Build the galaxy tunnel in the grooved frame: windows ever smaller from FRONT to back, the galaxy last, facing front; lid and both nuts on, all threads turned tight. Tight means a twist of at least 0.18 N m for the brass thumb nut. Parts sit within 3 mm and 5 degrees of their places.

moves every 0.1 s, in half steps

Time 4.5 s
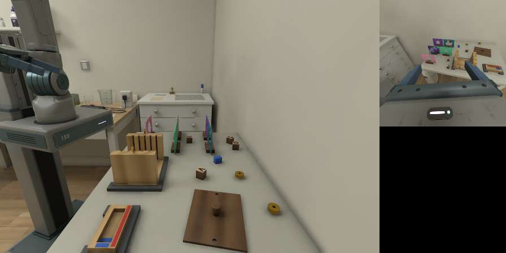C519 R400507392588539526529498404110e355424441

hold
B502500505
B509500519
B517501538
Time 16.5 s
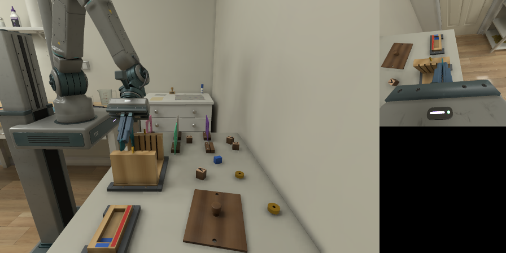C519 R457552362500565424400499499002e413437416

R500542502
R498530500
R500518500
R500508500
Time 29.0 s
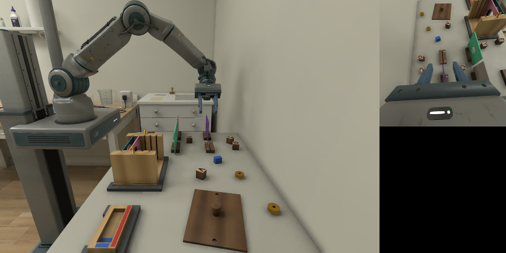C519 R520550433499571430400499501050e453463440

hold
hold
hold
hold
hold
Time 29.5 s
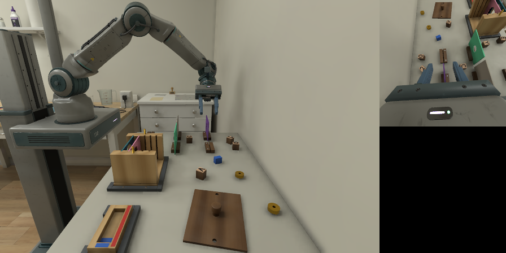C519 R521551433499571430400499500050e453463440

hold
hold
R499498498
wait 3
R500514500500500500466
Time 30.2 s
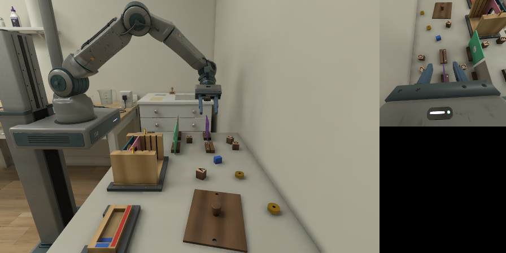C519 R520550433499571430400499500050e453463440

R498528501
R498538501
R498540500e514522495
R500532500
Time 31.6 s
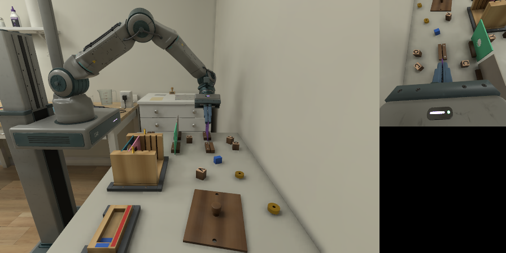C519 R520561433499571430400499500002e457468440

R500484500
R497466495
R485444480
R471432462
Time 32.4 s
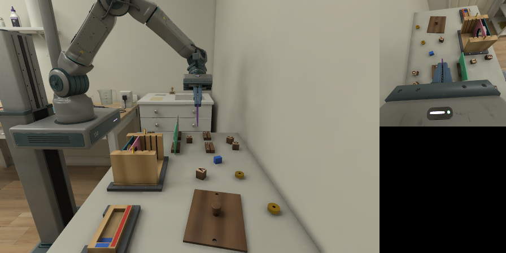C519 R507537416499571430400499500002e439449432

R443444424
R441448423
R439450423
R438454418
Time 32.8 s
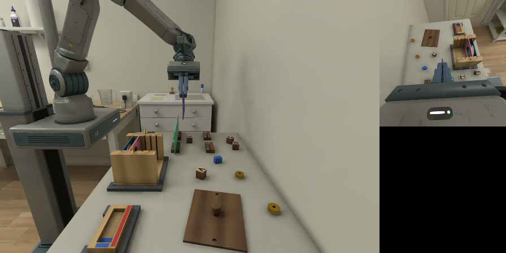C519 R494526399499571430400499500002e423438428

R439460416
R437466416
R435472415
R435480415
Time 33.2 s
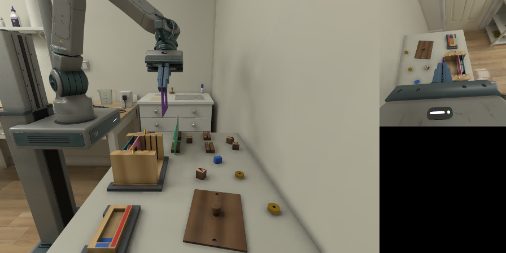C519 R482519383499571430400499500002e407431429

R435498413500498500500
R439520416
R449548431
R465570452e514512462
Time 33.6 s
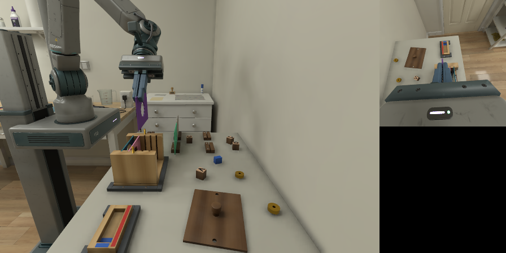C519 R468526364500571430400499499002e401429428

R482566475
R492546490
R498524500
hold
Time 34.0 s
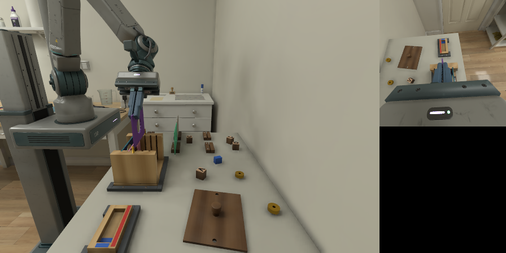C519 R466534362500571430400499499002e404432422

hold
hold
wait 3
R502506500
R502514500
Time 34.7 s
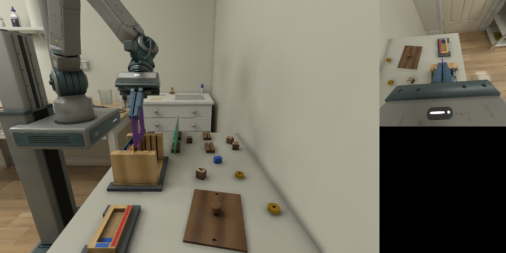C519 R466535362500571430400499499002e405432422

R502516500
R500514500
R500508500
hold
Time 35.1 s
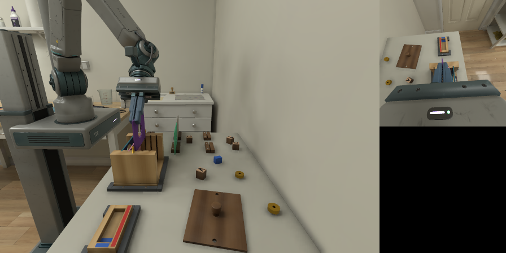C519 R466538362500571430400499499002e407433420

hold
hold
hold
R500508500
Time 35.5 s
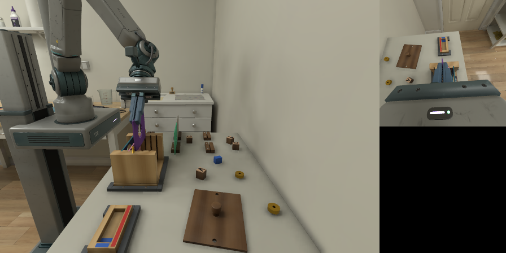C519 R466538362500571430400499499002e407433420

R500520500
R500534500
R500546500
R500556502
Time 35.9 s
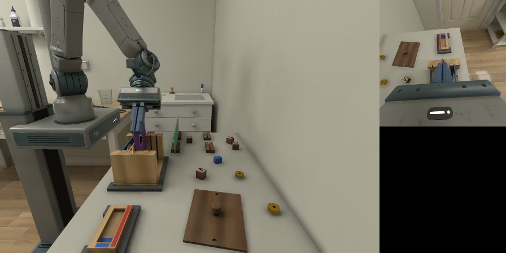C519 R466546362500571430400499499002e411435417

R500558500
R500552500
R500542502
R500528502
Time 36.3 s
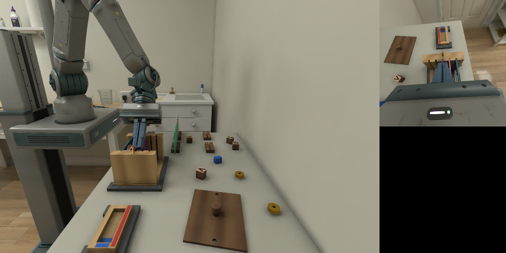C519 R466557362500571430400499499002e418441413

R500518500
hold
hold
R500502500500500500510
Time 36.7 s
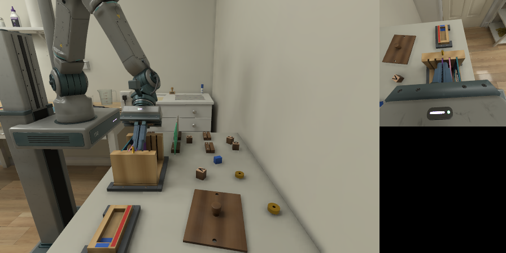C519 R466558362500571430400499499002e419442412

R500502500500500500507
R498502500
hold
hold
hold
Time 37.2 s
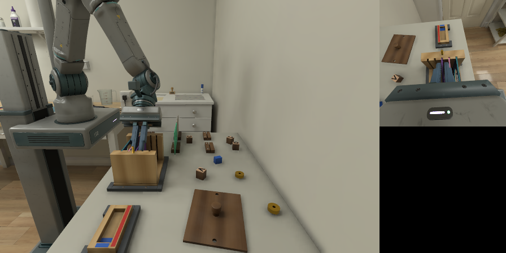C519 R466558362500571430400499499008e419442412

R500484500
R501468502
R505452512
R512444526500500500540
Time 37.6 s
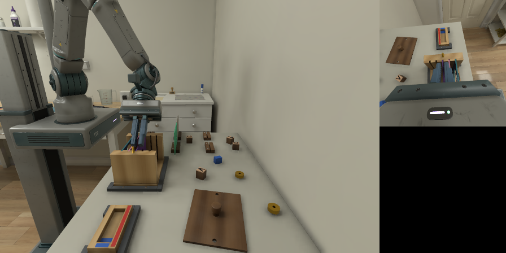C519 R467552363500571430400499499008e416439415

R527448550500500500540e482480531
R539458574500500500540e497490528
R546474586
R548486588498500501500
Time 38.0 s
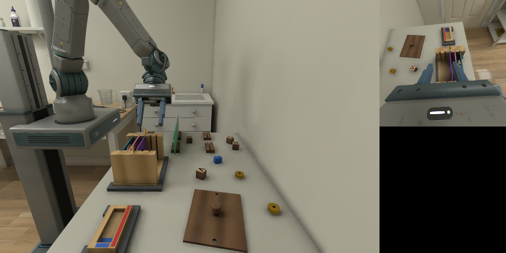C519 R474543377500571430400499499050e414436421

R548496588
R548506588
R543520583
R537532573
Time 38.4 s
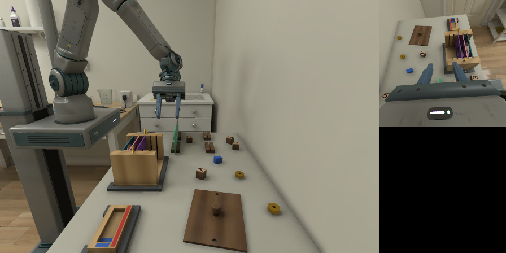C519 R484544397499570429400498499050e424439426

R525534548
R513530522
R504518507
hold
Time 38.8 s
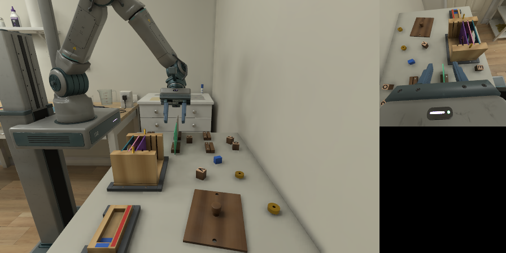C519 R488550403499570429400498499050e431444427

hold
hold
hold
R500514500498500500466e510510492
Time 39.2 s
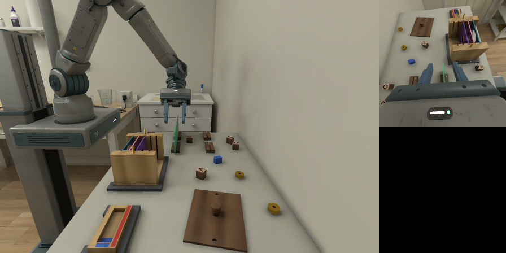C519 R488551403499570429400498499050e431444427

R500528500
R500538500500502500500
R500540500
R500532500
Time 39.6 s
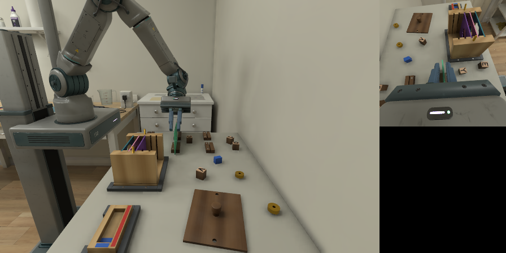C519 R488559403499570428400498500016e436448425

R500520500
hold
R500502500
R500500500500500500484
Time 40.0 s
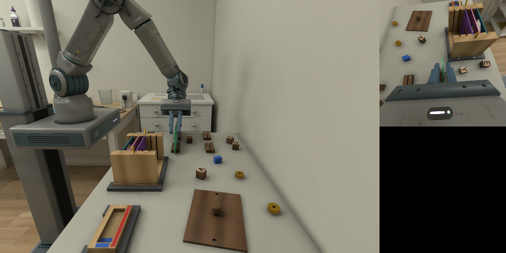C519 R488560404499570428400499500016e438450425

hold
hold
hold
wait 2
R500486500
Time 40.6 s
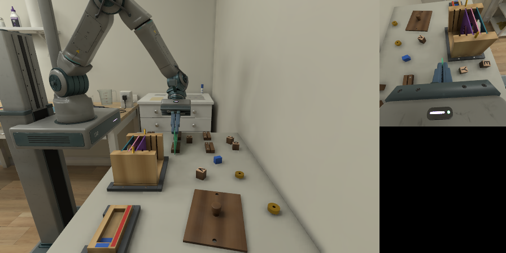C519 R488560404499570428400498500002e438450425

R500470498
R498446493
R493428486
R486418474
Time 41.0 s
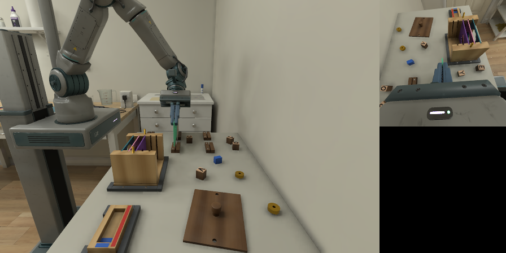C519 R487550402499570428400499500002e430444426

R482416458e430456499
R475422442
R470432431
R468442424
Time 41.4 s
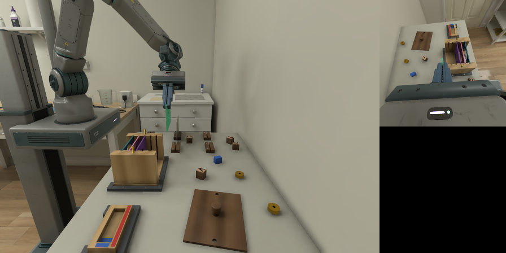C519 R482533390499570429400499500002e415435427

R465454419
R462470412
R463486410
R467512419498498500500
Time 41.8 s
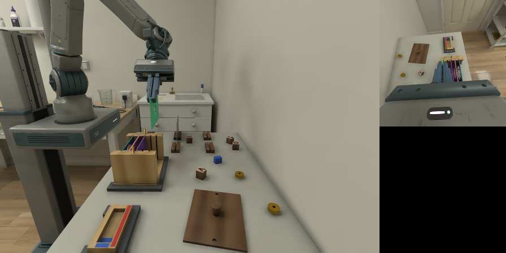C519 R475526374499570429400499500002e405431426

R473536435
R485542461500500500500
R496536484
R499520498
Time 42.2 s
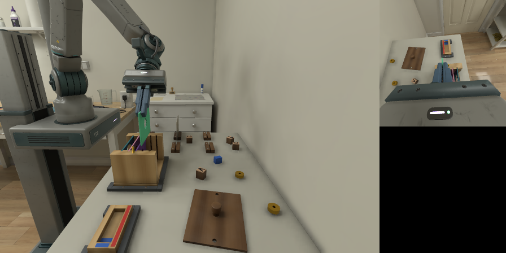C519 R471533362500570428400499500002e407433422

hold
hold
hold
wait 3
R502506500
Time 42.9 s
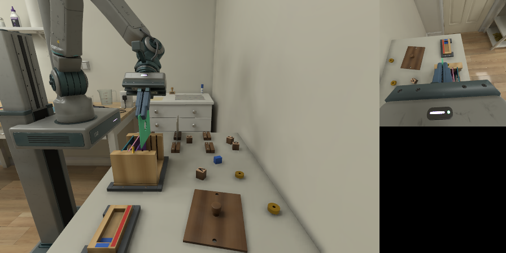C519 R470534362500570428400499500002e408433421

R503512503
R504514501e505506487
R500514500
R498518500
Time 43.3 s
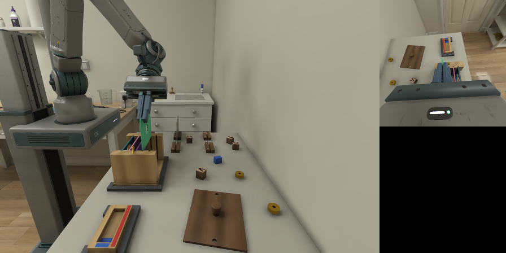C519 R471537362500570428400499500002e409434419

R500524500
R502534500
R500546500
R500556500
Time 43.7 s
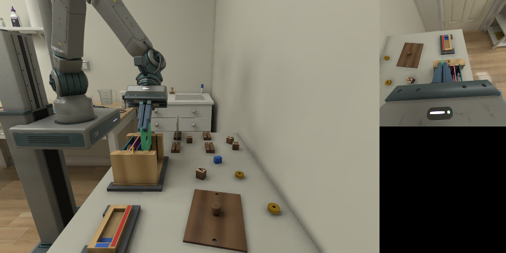C519 R471545362499570428400499500002e414437416

R500560502
R500552502
R500540500
R500528500
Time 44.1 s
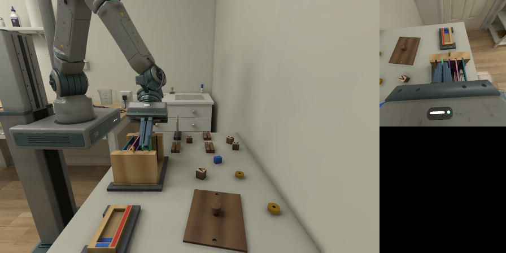C519 R471556362499570428400499500002e420442412

R500518500
hold
hold
R500502500500498500510
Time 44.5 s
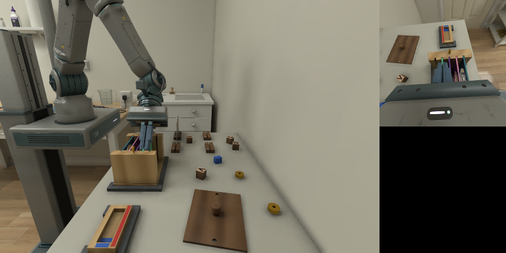C519 R471558362499570428400499500002e422443411

R500502500500498500507
hold
hold
hold
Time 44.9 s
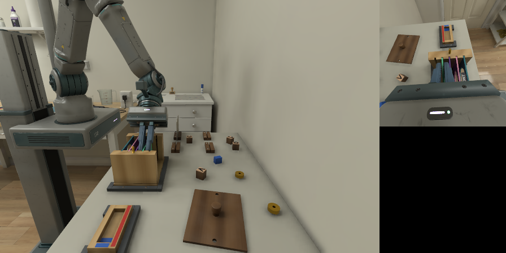C519 R471558362500570428400499499008e422444411

hold
hold
hold
hold
hold
